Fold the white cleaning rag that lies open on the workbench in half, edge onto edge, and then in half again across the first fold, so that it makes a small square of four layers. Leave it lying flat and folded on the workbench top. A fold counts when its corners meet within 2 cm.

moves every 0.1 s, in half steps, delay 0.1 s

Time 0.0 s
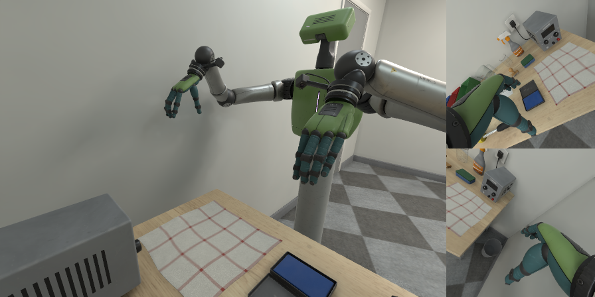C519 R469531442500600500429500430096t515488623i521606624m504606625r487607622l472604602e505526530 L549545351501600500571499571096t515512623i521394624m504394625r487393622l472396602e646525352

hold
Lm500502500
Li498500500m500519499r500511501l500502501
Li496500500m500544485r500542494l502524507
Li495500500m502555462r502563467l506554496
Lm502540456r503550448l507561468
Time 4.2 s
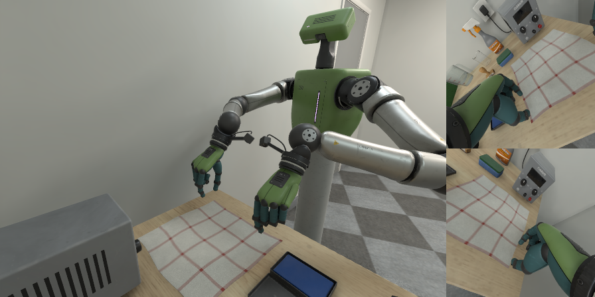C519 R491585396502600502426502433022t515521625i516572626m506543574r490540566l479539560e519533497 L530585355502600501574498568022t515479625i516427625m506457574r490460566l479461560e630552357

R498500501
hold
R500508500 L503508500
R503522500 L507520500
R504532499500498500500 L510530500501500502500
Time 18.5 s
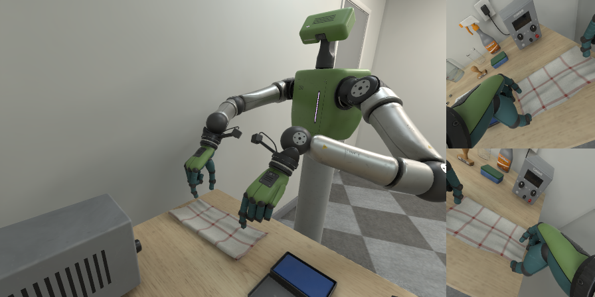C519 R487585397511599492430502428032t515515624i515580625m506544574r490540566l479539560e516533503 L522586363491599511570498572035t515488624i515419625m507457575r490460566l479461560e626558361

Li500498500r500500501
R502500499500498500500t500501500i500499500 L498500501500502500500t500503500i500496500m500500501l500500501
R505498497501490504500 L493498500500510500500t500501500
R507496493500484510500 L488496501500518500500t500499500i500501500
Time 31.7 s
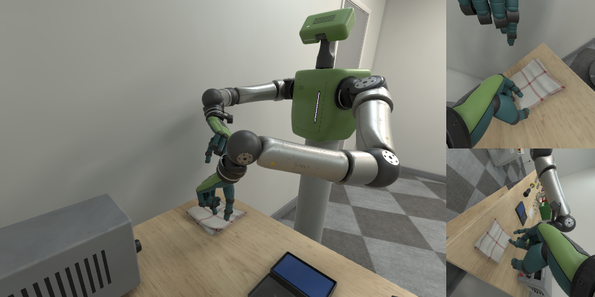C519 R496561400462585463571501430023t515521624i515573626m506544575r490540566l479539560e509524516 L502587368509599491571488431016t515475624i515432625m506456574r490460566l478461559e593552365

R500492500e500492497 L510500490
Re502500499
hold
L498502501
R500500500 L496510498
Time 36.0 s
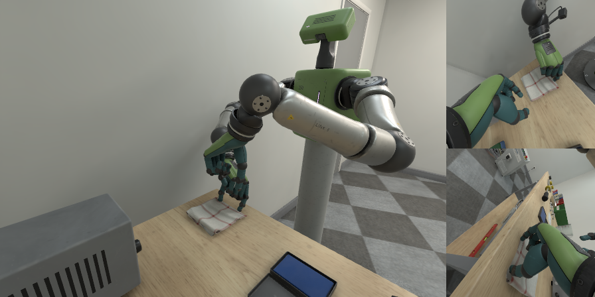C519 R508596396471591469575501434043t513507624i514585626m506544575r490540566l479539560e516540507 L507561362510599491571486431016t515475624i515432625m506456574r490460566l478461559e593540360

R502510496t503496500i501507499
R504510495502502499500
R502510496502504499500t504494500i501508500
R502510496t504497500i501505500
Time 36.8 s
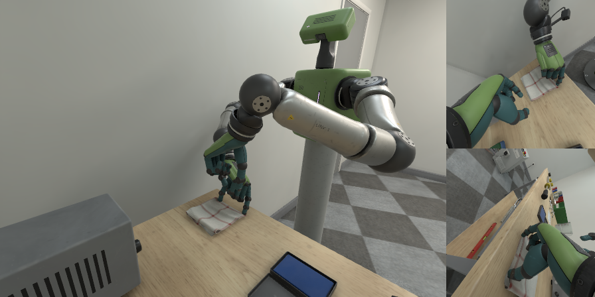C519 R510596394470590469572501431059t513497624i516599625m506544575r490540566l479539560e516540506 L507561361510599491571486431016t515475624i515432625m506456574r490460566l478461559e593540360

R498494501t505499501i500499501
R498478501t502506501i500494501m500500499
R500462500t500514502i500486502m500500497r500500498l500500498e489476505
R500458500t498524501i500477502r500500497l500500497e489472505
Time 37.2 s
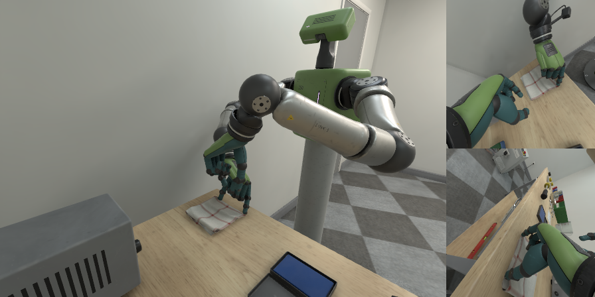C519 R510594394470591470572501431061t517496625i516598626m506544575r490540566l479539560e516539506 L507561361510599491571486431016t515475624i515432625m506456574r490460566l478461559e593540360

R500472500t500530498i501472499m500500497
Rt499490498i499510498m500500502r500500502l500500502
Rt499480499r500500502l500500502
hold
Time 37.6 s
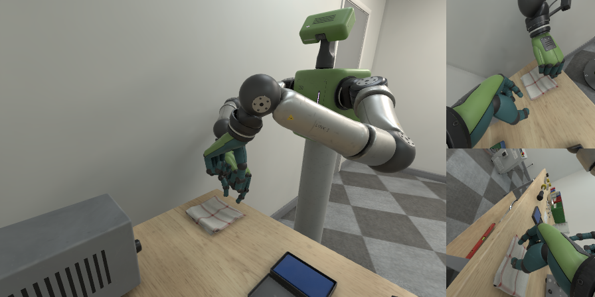C519 R510588394470591470572501431025t516520625i516575627m506544572r491540564l479539558e515535506 L507561361510599491571486431016t515475624i515432625m506456574r490460566l478461559e593540360

Ri500506499r500500501l500500501
R498500501t500503500i500497500 L502502503499498498500
R493498507501500502500t500503500 L508514514499492498500
R486496515502500503500t500507501i500492501m500500498r500500498l501500498 L513526528499486498500
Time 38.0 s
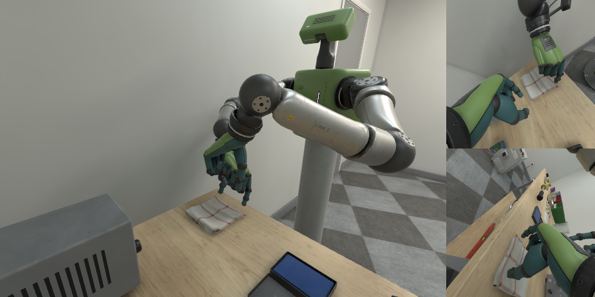C519 R509588394470591470572501431055t515499625i515594625m506544574r491540566l478539560e515535506 L507561362510599490571486431016t515475624i515432625m506456574r490460566l478461559e593540360

R481494518503500505500t500503500i500496500m500499500r499500500l501500500 L515534538499480498500
R480494520505500507500t500506500i500493500 L518538542499478498500
R480494520506500505500t500508499i500492499m500500501r500500501l500500501 L519542543499476498500
R480496520506500505500t500509500i500495500 L519542543500476497500
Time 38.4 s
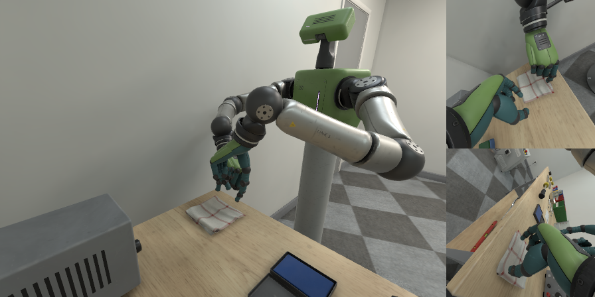C519 R506587398467590472572505431044t515506625i515587626m506543574r490540566l479539559e513533509 L510568369513599490580484442016t515475624i515432625m506456574r490460566l478461559e600545359

R480498520503500505500t500508500i500495500 L518542542500478497500
R481500518503500505500t500503500i500496500 L517544537499480498500
R483504517505500504500t500502500 L517546537498480497500
R483508517505500504500t501500500i500498500 L517548537498480497500
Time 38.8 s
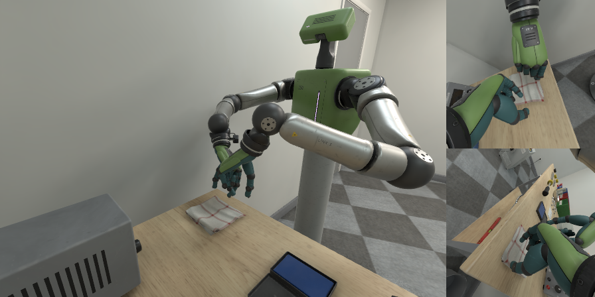C519 R501587403464590476572510431032t515515625i515579625m506544574r490540566l479539560e512532511 L514577378516598492588482456016t515475624i515432625m506456574r490460566l478461559e606549359

R483512517505500504500t501506499i501493499m500500499r500500499l500500499 L514548537499480498500
R484512516503500505500t500501500i500498500m500499500r499500500l500500499e496492505 L513546532500482497500
R487510512503502505500i500501500m500500501l501500500 L513540528500484497500
R488506511m500500501r500500501l500500501 L511532522499486498500
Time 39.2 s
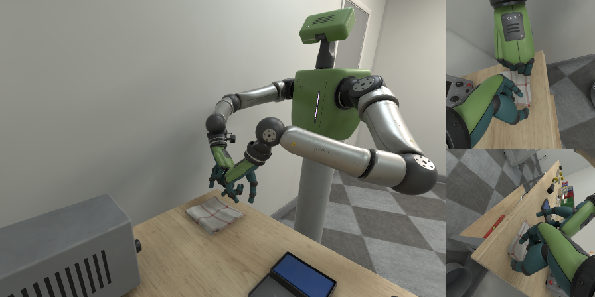C519 R498589406461590479571515431026t515518624i515574625m506543574r490540565l479539559e511531513 L518587386520598494593479470016t515475624i515432625m506456574r490460566l478461559e610554360

R495504506501500502500 L507516513
L501504504
hold
hold
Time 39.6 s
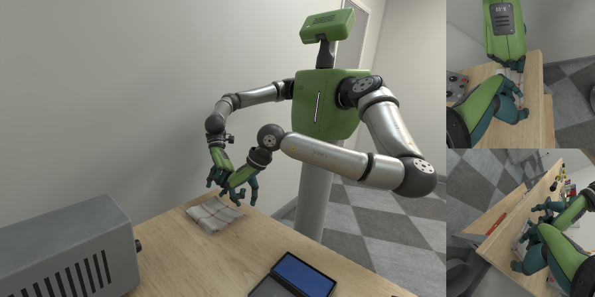C519 R496590408459589480571517431029t515516625i515577625m506543575r490540566l478539560e510530514 L519591389521598494595479476016t515475624i515432625m506456574r490460566l478461559e611556361

R502510499502500499500 L500510500
R503518498 L502520499501500502500
R503522498 L503522500
R502520499501500502500 L503518500
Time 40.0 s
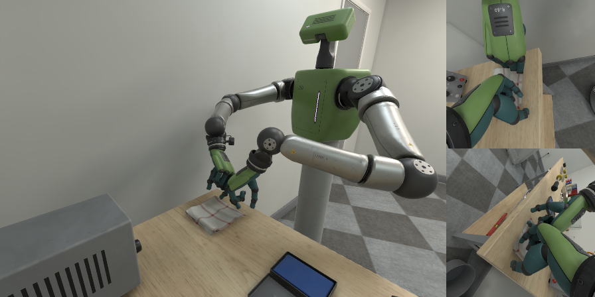C519 R496592408460589481571517431029t515516625i515577625m506543575r490540566l478539560e511531513 L520594389520598495595479476016t515475624i515432625m506456574r490460566l478461559e612557361

R502514499 L500512500
R500506500500500500500
R495504503
R492504506
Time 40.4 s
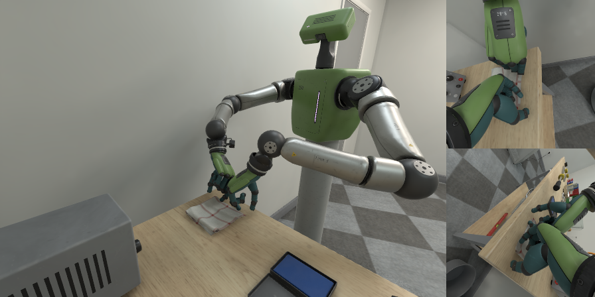C519 R497594407459589481571517431029t515516625i515576625m506543575r490540566l478539560e511533512 L519595389519598495595480476015t515475624i515433625m506456574r490460566l478461559e612557362

R488504511i500501501
R486504515 Li499498501
R486504515i501499500
R488504511
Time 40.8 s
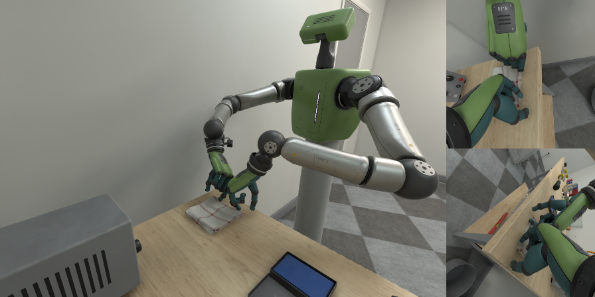C519 R494594410460589480571517431031t515516625i514580626m506543575r490540566l478539560e511533514 L519595389519598495595480476015t515475624i515433625m506456574r490460566l478461559e613557362

R493500507i501497500
R495494503 L502504499
R498484501i501498500 L502494499i499497501
R500474500i500499500 L502480499
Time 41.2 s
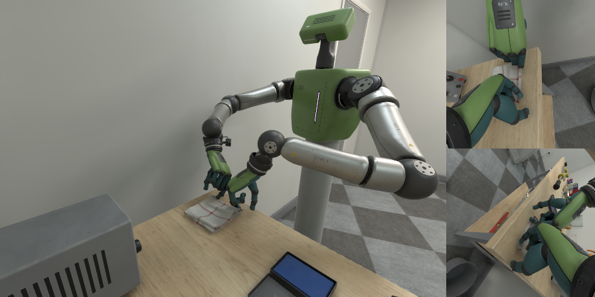C519 R493593411459589481571517431029t515516625i515577626m506543575r490540566l478539560e510533516 L519595389519598495595480476016t515475624i515433625m506456574r490460566l478461559e613557362

R500468500i500500499 L502468499i500499500
R500470500i499501500 L500464500i500501499
R500482500 L500476500
R500494500 Li500501500
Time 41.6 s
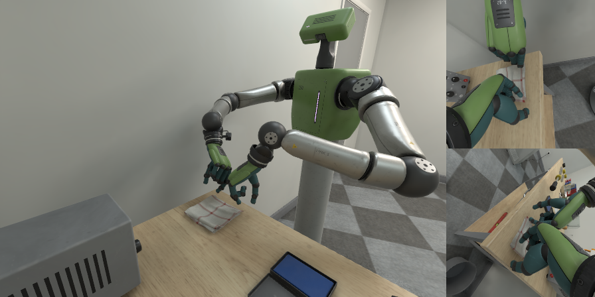C519 R493587411459589481571517431029t515516625i515577625m506543575r490540566l478539560e510530516 L520589389520598495595480476016t515475624i515431625m506456574r490460566l478461559e611555361

hold
hold
R500474500e497478500 L505474494
R499448498e494464502 L512448486
R500428500e494460502 L517430483
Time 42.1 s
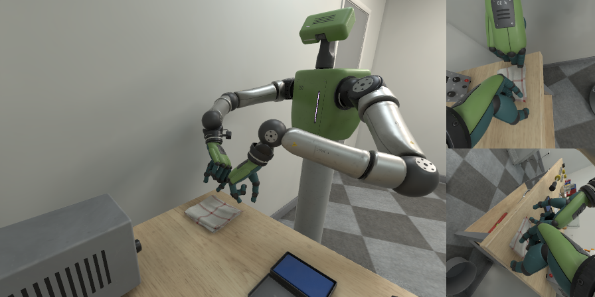C519 R493585411459589481571517431030t515516625i515578626m506543575r490540566l478539560e509528516 L520587388520598495595479476016t515475624i515432626m506456574r490460566l478461559e611554360

R500424500e495460503 L520424483
R498420501e496458501 L519418482
R500422500e497458500 L519422482
R500432500 L516432484
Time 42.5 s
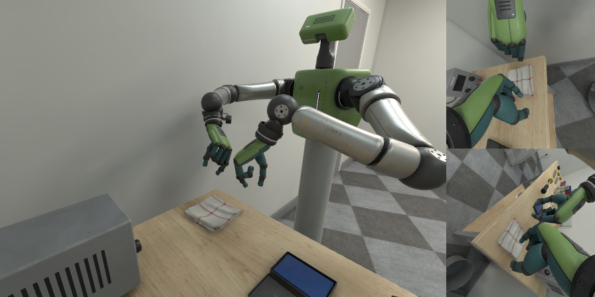C519 R493569411459589481571518431030t515516625i515578626m506543575r490540566l478539560e508519517 L524570385520598495595480476016t515475624i515432626m506456574r490460566l478461559e612548357

R500444500 L513444488
R500468500 L507468493
L502490496
R499500498
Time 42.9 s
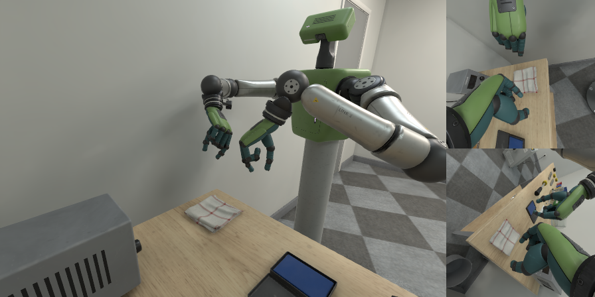C519 R493557411459589481571517431030t515516625i515578626m506543575r490540566l478539560e508513517 L527558382520598495595480476016t515475624i515432626m506456574r490460566l478461559e612543355

R500500500
hold
hold
hold
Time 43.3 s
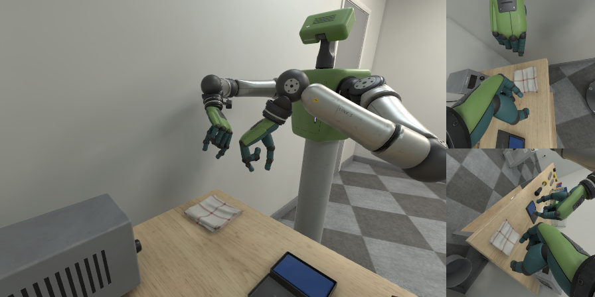C519 R493557411459589481571517431030t515516625i515578626m506543575r490540566l478539560e508513517 L527558382520598495595480476016t515475624i515432626m506456574r490460566l478461559e612543355

hold
hold
hold
hold
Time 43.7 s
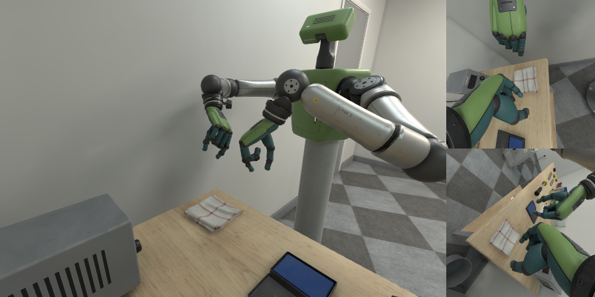C519 R493557411459589481571517431030t515516625i515578626m506543575r490540566l478539560e508513517 L527558382520598495595480476016t515475624i515432626m506456574r490460566l478461559e612543355

done
